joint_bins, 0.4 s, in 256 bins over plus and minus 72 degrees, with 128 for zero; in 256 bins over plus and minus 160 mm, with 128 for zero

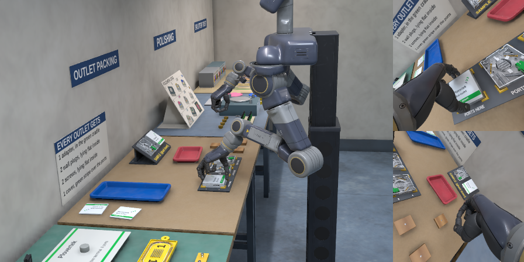R joints -70 -54 102 110 81 -81 -37, 346 -397 171, 1 0 -100, 87 49 0, 0, tips 17 39 106, 19 51 107, 6 43 69, -10 41 61, -21 40 55. L joints -30 -26 -9 124 -27 -70 40, 300 93 37, 0 0 -100, -100 1 0, 80, tips 15 1 124, 23 -95 125, 6 -94 125, -10 -41 64, -21 -39 59. Torso joints 619. Base. Camera -10 1887 756, 20 -94 -28, -98 -19 -4

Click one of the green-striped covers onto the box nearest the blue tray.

128 128 128 128 128 128 128 0 128 128 128 128 128 128 128 128 128 128 128 128 128 128 128 133 138 139 133 142 120 109 206 128 126 128 128 129 129 128 128 128 128 129 130 128 128 128 128 128 128 128
